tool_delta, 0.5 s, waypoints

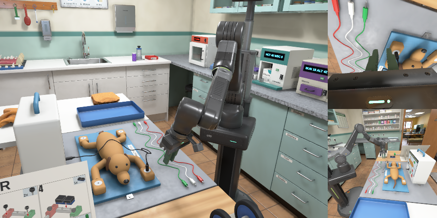R 29 477 743, -24 94 24, -71 0 -71, 18. Base. Camera 583, 1 35 94, 100 -2 0

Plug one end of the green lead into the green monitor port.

R537475518502562524500 B500500500
